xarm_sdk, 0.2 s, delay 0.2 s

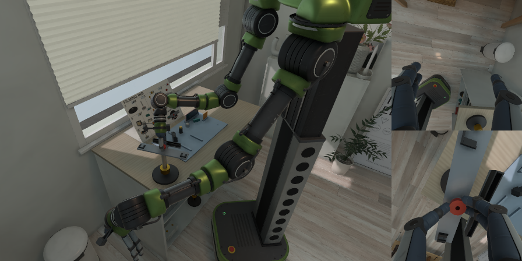R 548 -53 1014, 0 -1 -100, -1 -100 1, 21, tips 0 -19 144, 12 17 145, -12 20 146. L 671 438 1019, 9 3 -100, 79 -61 6, 126, tips 0 75 145, 12 -74 147, -12 -74 147. Base. Camera 465 862 1803, -7 -79 -60, -100 9 1
right.set_servo_cartesian([547.5, -52.7, 1014.4, 179.3, 0.2, -0.8])
right.set_gripper_position(142)
right.move_thumb(0.0, -19.4, 144.1)
right.move_index(11.5, 17.1, 145.1)
right.move_middle(-11.5, 20.3, 146.2)
left.set_servo_cartesian([671.2, 437.6, 1019.5, 176.8, -4.7, 52.8])
left.set_gripper_position(850)
left.move_thumb(0.0, 75.2, 145.4)
left.move_index(11.5, -74.1, 146.5)
left.move_middle(-11.5, -74.1, 146.5)
base.move(0.0, 0.0, 0.0)

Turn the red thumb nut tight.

right.set_servo_cartesian([547.9, -53.8, 1014.8, 179.3, -0.2, -53.9])
right.set_gripper_position(143)
right.move_thumb(0.0, -20.4, 143.8)
right.move_index(11.5, 17.7, 144.8)
right.move_middle(-11.5, 21.3, 146.6)
left.set_servo_cartesian([671.0, 437.5, 1019.6, 176.8, -4.8, 52.8])
